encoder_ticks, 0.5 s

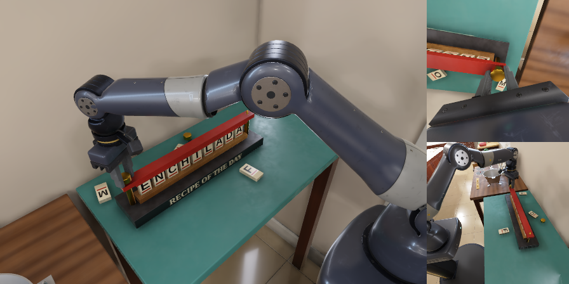R joints -32 62 35 0 83 7, 601 343 130, 0 0 -100, -42 91 0, 29. Torso joints 519. Camera 83 506 626, 59 -52 -62, -68 -73 -3
1681,2751,2443,2048,2994,2131,29,519

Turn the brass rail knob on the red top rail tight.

1679,2744,2455,2045,2985,2907,15,519
